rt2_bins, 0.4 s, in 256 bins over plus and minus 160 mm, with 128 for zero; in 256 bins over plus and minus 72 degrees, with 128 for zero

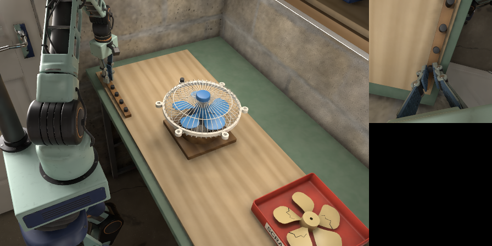R 291 508 49, 0 0 -100, -86 -51 0, 14. Base. Camera 6 -619 913, 36 61 -70, 88 -47 5

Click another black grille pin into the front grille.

0 131 117 177 128 128 125 254 128 128 128
